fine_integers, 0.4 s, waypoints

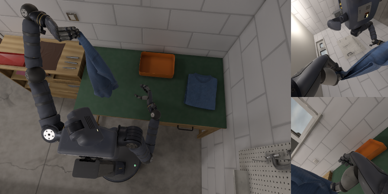R 437 -222 1170, 42 90 -9, 91 -42 0, 70, tips 15 4 124, 21 89 126, 4 89 125, -13 89 122, -28 91 108. L 490 64 1681, 25 -93 -26, 96 26 0, 0, tips 16 -41 124, 22 -52 126, 4 -47 125, -13 -47 121, -27 -49 110. Base. Camera -73 -303 2361, 36 2 -93, 7 -100 0
43734,-22189,117013,-15981,-10207,-14628,7025,1513,411,12446,2066,8942,12574,385,8931,12540,-1269,8939,12199,-2775,9112,10837,48989,6351,168092,11736,15377,-8999,0,1594,-4117,12400,2185,-5206,12621,367,-4684,12532,-1292,-4705,12146,-2705,-4884,10963,0,0,0

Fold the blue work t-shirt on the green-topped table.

43706,-22145,117034,-15983,-10212,-14630,7007,1495,362,12438,2070,8936,12577,386,8954,12558,-1252,8926,12196,-2780,9042,10859,49785,6690,168129,9817,16241,-7507,0,2206,-8276,9715,1786,-2294,11088,553,-3429,11742,-1292,-4699,12147,-2701,-4880,10963,-9,0,-3
